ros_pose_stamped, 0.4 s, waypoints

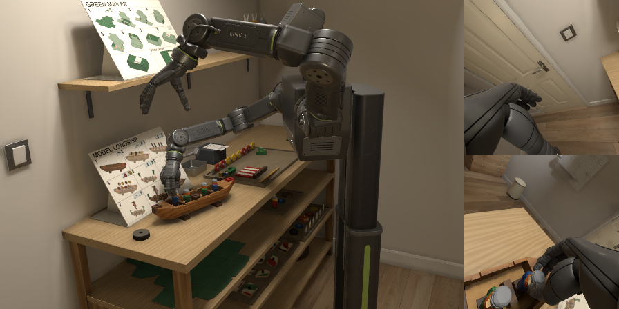R 525 -154 943, -1 5 -100, 29 96 4, 16, tips 13 24 104, 20 53 105, 5 53 105, -9 36 47, -18 35 43. L 474 314 1354, 0 0 -100, -100 0 0, 81, tips 13 10 103, 18 -89 104, 3 -90 105, -11 -90 102, -24 -88 86. Base. Camera 347 1400 1574, -2 -95 -30, -100 4 -4
right_pose: {position: {x: 0.5252, y: -0.1539, z: 0.9435}, orientation: {x: -0.144, y: -0.989, z: -0.022, w: 0.009}}
right_gripper: {position: 0.0159}
right_thumb: {thumb_x: 0.0130, thumb_y: 0.0244, thumb_z: 0.1042}
right_index: {index_x: 0.0197, index_y: 0.0529, index_z: 0.1049}
right_middle: {middle_x: 0.0050, middle_y: 0.0529, middle_z: 0.1051}
right_ring: {ring_x: -0.0089, ring_y: 0.0356, ring_z: 0.0472}
right_little: {little_x: -0.0183, little_y: 0.0348, little_z: 0.0430}
left_pose: {position: {x: 0.4742, y: 0.3143, z: 1.3537}, orientation: {x: 0.707, y: -0.707, z: 0.000, w: 0.001}}
left_gripper: {position: 0.0806}
left_thumb: {thumb_x: 0.0127, thumb_y: 0.0104, thumb_z: 0.1033}
left_index: {index_x: 0.0177, index_y: -0.0890, index_z: 0.1043}
left_middle: {middle_x: 0.0033, middle_y: -0.0895, middle_z: 0.1052}
left_ring: {ring_x: -0.0106, ring_y: -0.0901, ring_z: 0.1021}
left_little: {little_x: -0.0236, little_y: -0.0879, little_z: 0.0857}
base: {forward: 0.0000, left: 0.0000, turn_left: 0.000}

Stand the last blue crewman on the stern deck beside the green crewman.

right_pose: {position: {x: 0.5260, y: -0.1496, z: 0.9409}, orientation: {x: -0.145, y: -0.989, z: 0.010, w: 0.005}}
right_gripper: {position: 0.0012}
right_thumb: {thumb_x: 0.0131, thumb_y: 0.0321, thumb_z: 0.1023}
right_index: {index_x: 0.0191, index_y: 0.0492, index_z: 0.1039}
right_middle: {middle_x: 0.0049, middle_y: 0.0481, middle_z: 0.1034}
right_ring: {ring_x: -0.0090, ring_y: 0.0358, ring_z: 0.0470}
right_little: {little_x: -0.0179, little_y: 0.0348, little_z: 0.0429}
left_pose: {position: {x: 0.4746, y: 0.3140, z: 1.3536}, orientation: {x: 0.707, y: -0.707, z: 0.000, w: 0.001}}
